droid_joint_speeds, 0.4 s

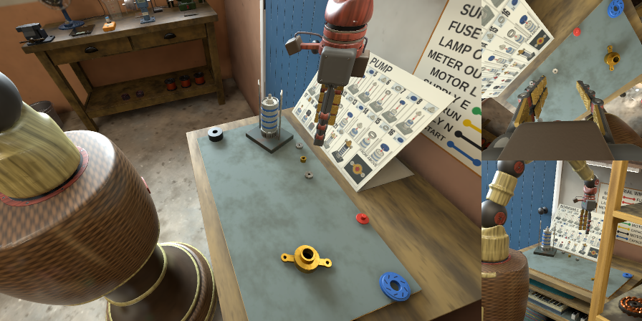R joints 31 23 23 81 1 54 28, 583 -322 226, 1 1 -100, -85 -52 -1, 67. Torso joints 299. Base. Camera 218 -561 555, 36 59 -72, 81 -58 -8

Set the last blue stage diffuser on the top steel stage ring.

[0.32, 0.27, -0.03, -0.24, 0.02, -0.01, -0.18, 0.49, 0.000, 0.000, 0.000, 0.000]
